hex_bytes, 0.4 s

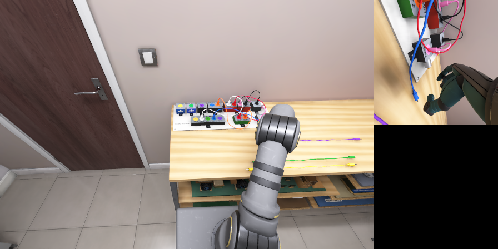R 508 580 565, 62 78 -1, 2 0 100, 25, tips 13 14 91, 13 65 92, 5 37 62. Base. Camera 645, 0 73 68, 100 0 0

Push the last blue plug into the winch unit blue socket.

8237F78F481180C828B1D800800800800800800800800800800800800
